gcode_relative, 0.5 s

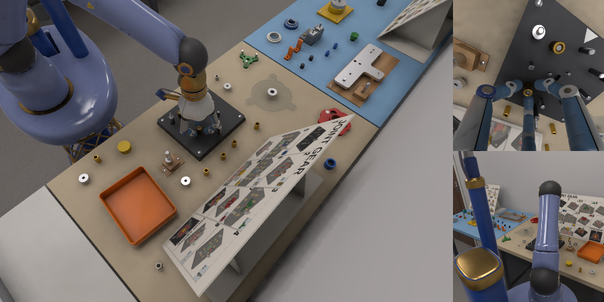R 439 325 894, 2 0 -100, -21 98 0, 25, tips 0 -20 146, 18 10 146, -18 10 147. Base. Camera 810 146 1517, -38 29 -88, 56 83 3

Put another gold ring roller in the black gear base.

G91 G1 X31.9 Y4.8 Z35.7 A0.0 B0.6 C-2.2 S25.1
